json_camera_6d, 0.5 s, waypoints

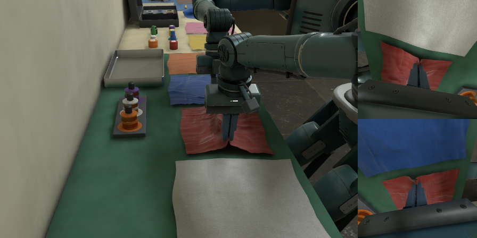R 104 -55 1023, 1 96 28, 100 -3 4, 2. L 111 35 840, -1 81 59, -100 2 -4, 2. Base. Camera 449, -1 -89 -45
{"right": {"position": [0.104, -0.055, 1.023], "rotation": [-0.041, -0.284, 0.958, 0.999, -0.026, 0.036], "gripper": 0.002}, "left": {"position": [0.111, 0.035, 0.840], "rotation": [0.043, 0.590, -0.806, -0.999, 0.015, -0.043], "gripper": 0.002}, "base": [0.000, 0.000, 0.000]}

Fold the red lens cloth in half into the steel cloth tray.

{"right": {"position": [0.103, -0.104, 0.998], "rotation": [-0.048, -0.285, 0.957, 0.999, 0.002, 0.050], "gripper": 0.000}, "left": {"position": [0.111, -0.014, 0.815], "rotation": [0.041, 0.591, -0.806, -0.999, -0.002, -0.052], "gripper": 0.000}, "base": [0.000, 0.000, 0.000]}
